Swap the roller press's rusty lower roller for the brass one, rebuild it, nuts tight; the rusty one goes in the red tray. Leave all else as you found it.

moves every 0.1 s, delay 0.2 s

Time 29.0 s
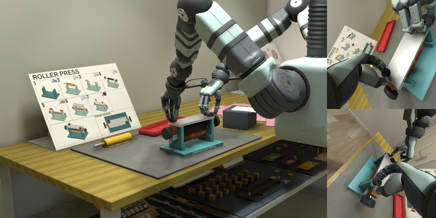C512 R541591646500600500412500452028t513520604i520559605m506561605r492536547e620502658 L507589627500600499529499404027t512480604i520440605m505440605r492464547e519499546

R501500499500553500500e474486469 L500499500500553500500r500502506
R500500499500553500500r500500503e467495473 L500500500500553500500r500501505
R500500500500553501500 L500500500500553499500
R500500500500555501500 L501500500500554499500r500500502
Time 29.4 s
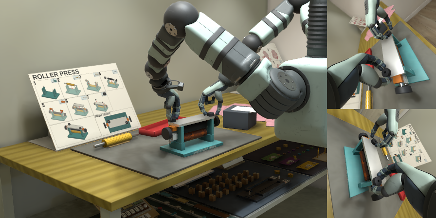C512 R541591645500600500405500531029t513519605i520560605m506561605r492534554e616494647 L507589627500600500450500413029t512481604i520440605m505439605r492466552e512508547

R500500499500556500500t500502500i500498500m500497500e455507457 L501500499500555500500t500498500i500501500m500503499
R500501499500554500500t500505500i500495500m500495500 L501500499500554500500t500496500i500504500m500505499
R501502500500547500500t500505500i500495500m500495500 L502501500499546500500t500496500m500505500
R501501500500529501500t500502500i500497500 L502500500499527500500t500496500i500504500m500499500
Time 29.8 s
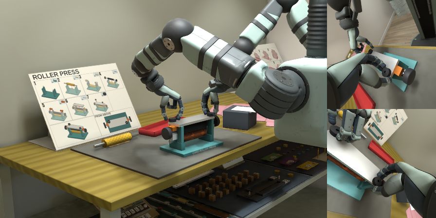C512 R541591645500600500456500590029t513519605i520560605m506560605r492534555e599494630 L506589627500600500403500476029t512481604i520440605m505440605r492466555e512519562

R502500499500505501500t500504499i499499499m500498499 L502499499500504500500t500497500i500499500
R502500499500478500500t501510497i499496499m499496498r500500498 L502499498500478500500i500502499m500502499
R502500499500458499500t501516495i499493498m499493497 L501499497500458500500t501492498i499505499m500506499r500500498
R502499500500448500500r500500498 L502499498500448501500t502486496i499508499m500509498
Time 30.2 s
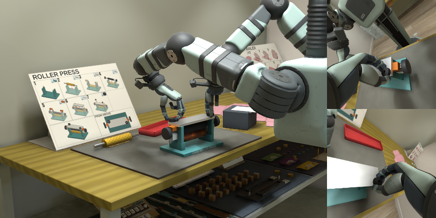C512 R541591646499600500497500600021t513523605i520556605m506556605r492534555e590498623 L506590628500600500402500518022t513477604i520442605m505442605r492466555e514526571

R502499500500446501500t500513496i499493498m500493498r500500498 L502499499500446501500t502486495r500500497
R502499500500445501500t500514496i499492498m500492498r500500498 L502499500500445500500t502488496m500509497e496476461
R502499500500447500500t499512497m500493498r500500498e539503539 L502499500500447500500t501491498i499504499m500507498r500500498
R501499500500447500500t499514496m500492497r500500498e533506531 L501499500500448501500r500500498
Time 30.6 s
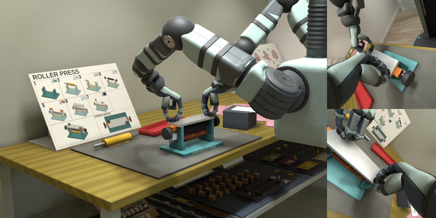C512 R541591645500600500433500574018t514525604i520555605m505556605r492534553e604493636 L506590627500600500414500449018t512475604i520445605m505444605r492466553e511514556

R501499500500447500500r500500498 L501500499500448501500t501487497i499504499m500507498r500500498
R501499500500446500500r500500498 L501500499500446501500t501489497i500504499r500500498
R501499500500444500500t500509497i499495499m500495498r500501498 L501500499500445501500t502488496i500505498m500508497r500500498
R500499500501444501500r500501498 L501500499500445501500t502486495i499506498m500509496r500499498
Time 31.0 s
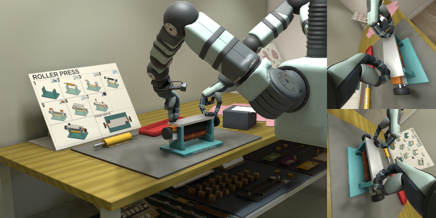C512 R541591646500600500400500505018t513525604i520555605m505556605r492534550e619496652 L507590627500600500475500403018t512475604i519445605m505444605r492466551e513505544

R500499500501445501500t500511497m500494498 L501500499500445500500m499510496e531487533
R500499500501444500500t499513496i499493498m500493498r500501499 L500500499500445500500r500499499
R500499500500444500500t499511497i499494498m500494498 L500499499499445501500t501489497i499506499m500508497
R500499499500446500500t500504499i500498499m500498499 L500499499499445501500t500496499i500502499m501503499
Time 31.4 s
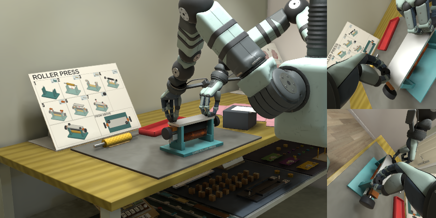C512 R541591646499600500429500430018t513524604i520555605m505556605r492535548e617504659 L507590627500600500554500416018t513474604i520445605m505444605r492466548e524497551

R500499499501453500500t500499500i500501500m500500499r500499501 L500499499500452501500t499500500i500500499m501499500
R500499498501487499500 L500499498500486501500t499500500i500499500m500499500
R500498497500527499500t500498500m500500499 L500498498500526500500i500499500m500499500r500501501
R501497497500548500500i500501500m500501500 L501497497500548499500t500500499i500498500m500499500
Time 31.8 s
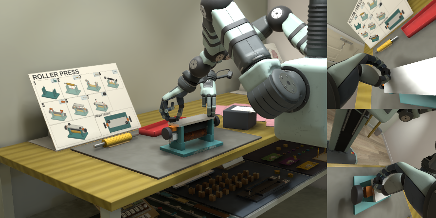C512 R541591647499600499499499400020t513524604i520556605m505557605r492535547e601510656 L507590628500600500597500477020t513476604i520444605m506443605r492465548e539499569

R501497498501554500500t500497500i500502500m500502500 L501498497501555499500t499501499i500497500m500497500e458499453
R500498499500556500500t500497500i500504500m500503500e535487505 L500499499501556499500t499502500i500497500m500496500
R500499498500555500500t500497500i500502500 L500500499501556499500t500502500
R500499499500555500500i500502500m500501500r500499503 L500499500501556499500t500502500m500499500r500500501
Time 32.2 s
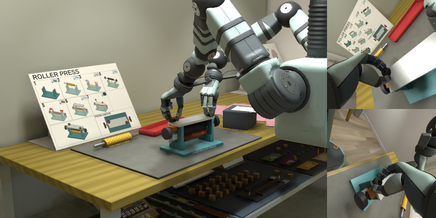C512 R541591646500600500445500416024t513522604i520558605m505559605r492535548e613505659 L507589627500600499571499429024t513477604i520441605m506441605r492466549e528496556

R500499499500555500500t500498500r500499505 L500499500501556499500t500503500i500501500m500501500r500500503
R500500499500554500500r500499505 L499499499501555500500i500500501r500500505
R500500499500554501500t499499500r500500504e478483470 L499499499501554500500t500502501
R500500499500553501500e471493475 L499499500501552500500r500500503
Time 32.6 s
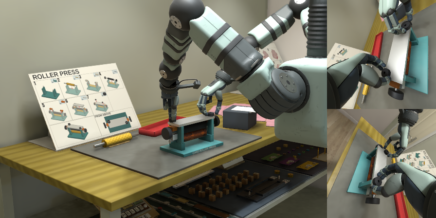C512 R541591646501600500401500484029t513519604i520561605m505561605r492534551e621498655 L507589627501600499496499400028t513480604i520440605m506439605r492466550e515503543

R500499500500553500500e462498470 L500500500500553500500r500500502
R501500500500554500500r500500501 L501500500500554500500
R500500500500555500500i500499500 L501500499500554500500t500499500i500503500m499501500r500500501
R500501499500554500500t500503500i500495500m500497500 L501501499499553500500t500495500i500506500m499504500
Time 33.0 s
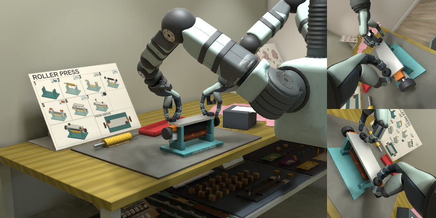C512 R541591645500600500419500559030t512518604i520561605m505561605r492534555e610494642 L506589627500600500425500433030t512482605i520439606m506440605r492466555e511512552

R501501499500552500500t500504500m500496500 L502501499499551500500t500494500i500506500m500505500
R501501499500537500500i500495500m500496500 L502500500499536499500t500495500i499502499m500505500
R501500499500515501500t500503500i500496500m500496500 L501499500499514500500t500498499i499504499m500501499
R502500500500488500500t500503500i500499500m500496500 L501499499500488500500t501493498i499507498m500503498r500500498
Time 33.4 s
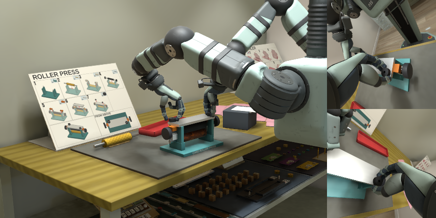C512 R541591645500600500486500599025t512521604i520557605m505558605r492534555e592497625 L506590627500600500400500507023t512478605i521443606m505442605r492466555e513524569

R502500500500464500500i499497499m500499499e521490521 L502499498500464501500t501487495i499510497m500506497
R502500499500450500500t501509498i499494499m500497499r500500498 L502499498500450501500t501486495i499510497m500507497r500500497
R502500499500446500500t501515495i499491497m500495497 L502499499500446500500t502485496m500508498
R502500499500446500500i499490497m500494498r500500497 L501499499500445500500r500500498e494475459
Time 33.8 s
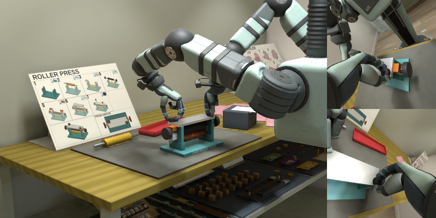C512 R541591646500600500475500597021t513522604i520556606m505555605r492534555e594496626 L506590627500600500400500496019t512475604i520445605m505443605r492466554e512522566

R501500499500446500500t501515496i499488497m500493498e541504545 L501499499500446501500t503485496r500500498
R501500499500446500500t501514496r500500498e537505535 L502499499500447501500i498508498r500500498
R501499499500446500500r500500498 L502499499500447501500
R501499499500446500500r500500498 L501500499500447501500t504485495r500500498
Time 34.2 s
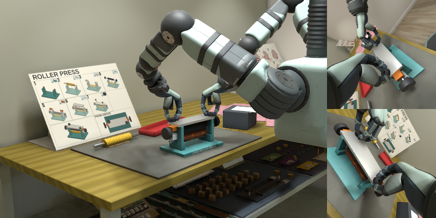C512 R541591646500600500413500550018t513525604i520555605m505555604r492534552e611494644 L507590627500600499434500425018t511475604i521446605m506444605r492466551e511511549

R501499499500445500500 L501500499500445501500
R501499499500445500500t502510498i499492498m500496499r500500498 L502500499500445501500
R501499499500444500500r500501498 L501500499500445500500m499508497r500499498
R501499500500444501500t502511497 L501500499500446500500
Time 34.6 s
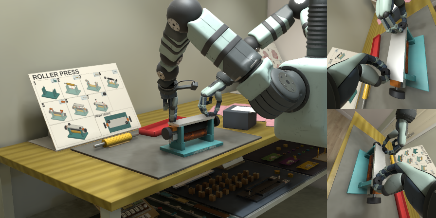C512 R541591646500600500404500473018t512524604i520555606m505554605r492534550e621500657 L507590627500600499508499400018t512475604i521446605m506444605r492466549e516502543

R501500499500443500500i498492497r500501499 L501500499500444501500
R501500499501446500500r500501499 L501499499499445501500
R501500499501447500500t501507498i499494498m500497499 L501499499500446501500i498510497r500499500
R501500499500459500500t501509498i499492498r500501499 L501499499500458501500
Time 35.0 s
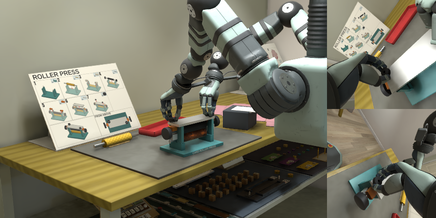C512 R541591646499600500456499410018t513524604i521555606m505554605r492535548e611507659 L507590627500600500578500437018t513475604i521445606m505444605r492465547e530496558

R501500499500481499500t501514496i498489497m500494498 L501499499500480500500
Rt501515495m500493497
R502499499i498488496
hold
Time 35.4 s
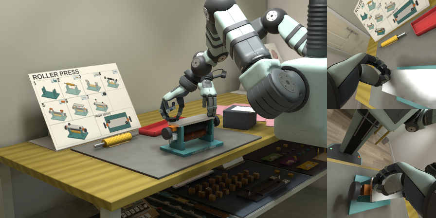C512 R541591646499600500512500401018t513525604i520556606m505555605r492536547e598512654 L507590628500600500600500490018t513475604i520445605m505444605r492464547e541500572

Rt501508498i500494499m500497499 Lt500493498i499505499m500504499
Rt501500500i500501500m500500501 Lt500499500i500500501m500501500
R502499499500512500500m500501500 L501499498500512500500t500501500i500499500m500499500
R502498499500532500500t500499500i499501500 L501499498500532500500e479491475
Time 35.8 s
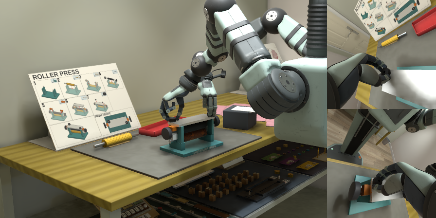C512 R541591646500600500512500401018t513524604i520555606m505554605r492536547e598512654 L507590628500600500600500490018t513475604i521445606m505444605r492464547e541500572

R502498499500547500500i500501500m500501499 L501498498500547500500t500501500i500499500m500499500
R501497498500553500500t500499500i500501500 L500498498501553499500i500499500m500498500
R500497498500555500500t500496500i500504500m500503500 L500498499501555499500t500504500i500497499m500496500
R500498499500555500500 L500499499500555499500t500503500i500497499m500496500
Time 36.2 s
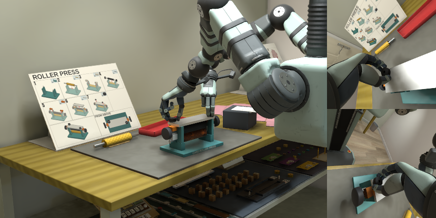C512 R541591646500600500471500404022t513523604i520557606m505557605r492536547e607508658 L507590627500600499588500452022t514477604i521443606m505443605r492464547e534497563

R501499499500555500500e523487496 L500500500500555499500r500500501
R501499499500556501500m500501500r500499503 L500500500501556499500t499502500i499498500m501500500r500501504
R500499499501555501500r500499504 L500499499501556500500i499500500r500502505
R500499499500553500500t500499500r500499504 L499499499501555500500m500501500r500502505
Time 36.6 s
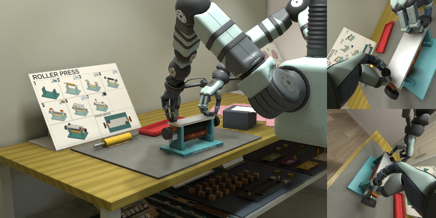C512 R541591646501600499410500456029t512519604i520561606m505560605r492536547e621501658 L507589627500600499525499403029t514480604i521439605m505438605r492464547e518500545

R500500499500553500500r500499504e472488471 L499500500501553500500r500501504
R500500499500553500500r500499504e464496473 L500500500500553500500r500500503
R500500500500553501500 L501500500500553500500
R500500500500555501500r500500502 L501500500500554499500
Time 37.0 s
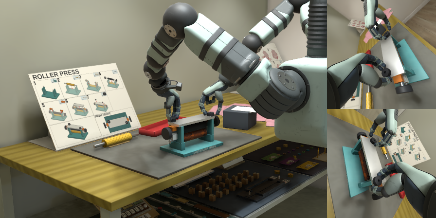C512 R541590645500600500406500535030t512518604i520561606m505560605r492534552e615494647 L506589627500600500447500415030t513481604i520439605m505439605r492467553e511508547

R500500499500556500500t500502500i500495499m500497500e456509458 L501501499500554499500t500498500i500503500m500503500
R500501499500554500500t500504500i500493499m500495500 L501501499500553500500t500496500i500505500m500505500
R501502499500544500500t500504500i500494500m500495500 L502500500499544500500t500496500i500505500m500505500
R502501499500524500500t500504500i500501500m500496500 L502499500499524500500t500496500i500501500m501500500
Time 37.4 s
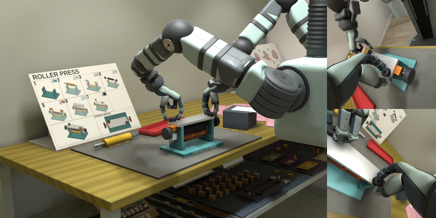C512 R541590645500600500459500591029t512519604i520560606m505560605r492534555e598494630 L506589627500600501402500480029t513481604i520440605m505440605r492466555e511520563

R502500499500499500500t500504500m500500499 L502499499500498500500t500501500i500501500m500501500
R502499499500473500500t501504499i500496499m500497499 L501499498500472501500t500496499i499504499m500503499
R502499499500455500500t501509497i499492498m500494498r500500498 L501499498500454501500t501489497i499507498m500507498r500500498
R502499500500447501500t501514495i499489497m500491497 L502499499500447500500t501485496i499509498m500509497
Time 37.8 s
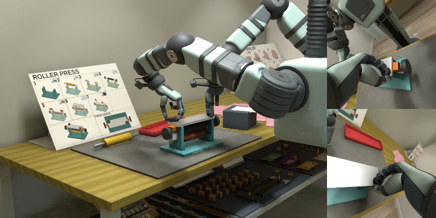C512 R541591645500600500495500600021t513523604i520558605m505556605r492534555e590498624 L506590628500600500401500517023t513477604i520442606m505442605r492466555e514526571

R501499499500446501500t500513496r500500498 L501499499500446500500i499508498r500500497e493474460
R501499499500445500500r500500498 L501499499500445500500t501490497i499506499m500506498
R501499499500446500500r500500498e540504538 L502499499500447501500r500500498
R501499499499447500500r500500498e534508530 L502499499500448501500t502488497r500500498
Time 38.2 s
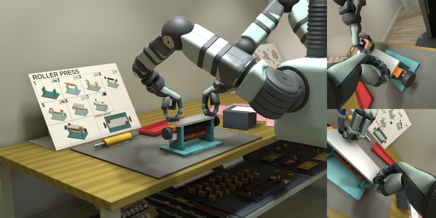C512 R541591646500600500430500571018t513525603i520556605m505555605r492534553e605493637 L506590627500600500416500446018t513475604i520445605m505444605r492466553e511514555

R501498498500447500500r500500498 L501500499500448501500t502485496i499507498m499507498r500500498
R501498499499446501500 L501500499500446501500t503485495m499508497r500500498
R501498499499444501500t503512496r500500498 L502500499500445501500i498508498r500500498
R501498499500444500500 L501500499500445500500t503487496i498506498m500507497r500499498e524484524
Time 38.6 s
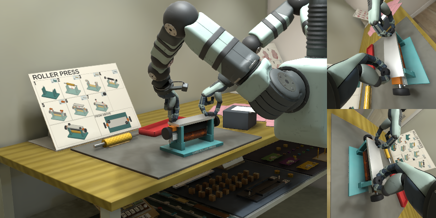C512 R541591646500600501400500501018t511525604i520556605m505555605r492534551e620497653 L507590627500600500479500402018t512475604i520445605m505444605r492466550e513505543

R501498499500444500500 L501499499500444500500t503486496i498508498m500508497
R501499499500444500500m500493497r500501498 L501499499500444501500
R502499499500445500500t501509497i499494498m500495498r500501499 L501499499500445501500t501490497i499506498m500505498
R502499499501447500500t500503500i500498500m500499500r500500501 L500499499500447501500t500497499i500502499m500501499
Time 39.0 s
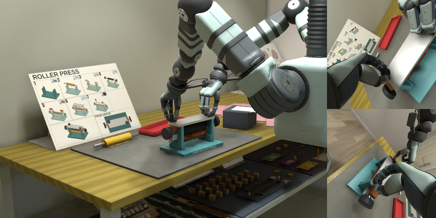C512 R541591646500600500432500427018t512524604i520555605m505554605r492534549e616504660 L507590627501600500558499418018t513475604i520445605m504445605r492465548e524497551

R502499499501457499500t500499500i500501500m500501500r500499501 L501499499500456501500t499500500i500499500m500499500
R502498499500496499500 L501498499500495500500t499500500
R502498499500533500500i500501500m500501500 L500498498500532500500t500501500i500499500m500499500e478494473
R502497498500551500500t500499500i500501500 L501497497501550500500i500499500m500499500
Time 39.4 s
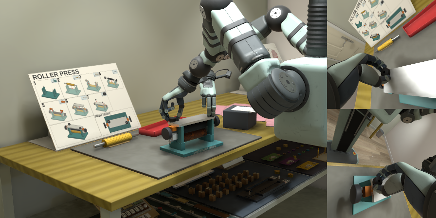C512 R541591646499600500500500400020t512523604i520557605m505555605r492534549e601510655 L507590628500600500598500479020t512476604i520444605m504444605r492465548e538499570

R501497498500555500500t500497500i500503500m500502499 L501498498501554499500t500503500i500496500m500497500
R500498499500556500500i500502500m500502499e535488505 L500499499500556499500m500497500
R500499499500556500500m500502499 L499500500500557499500t500502500m500497500
R501499499500555500500r500500501 L499500500501556499500m500499500
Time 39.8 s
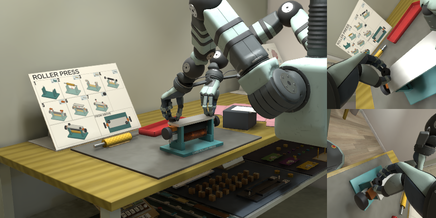C512 R541590646500600500442500419024t512522604i520558605m505558605r492534549e614505659 L507589627500600499568500427024t513478604i520441605m504441605r492465548e527497555

R501499499500555500500t501499500i500501500m500501500r500500504 L499499499501555499500t500501500r500501504
R500499499500554500500t501498501m500501501r500500505 L500499499501555500500t500502500m501501500r500501505
R500500499500553501500e475484469 L500499499501554500500r500501505
R500500499500553501500r500500502e468494475 L500500500500553500500m501500500r500500504
